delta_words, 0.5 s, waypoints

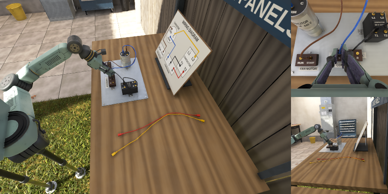R -213 616 678, 54 83 11, 20 0 -98, 9. Base. Camera 1522, 0 79 62, 100 1 0

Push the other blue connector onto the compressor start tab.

R down 11 tipaway 0 close 9 B500500500
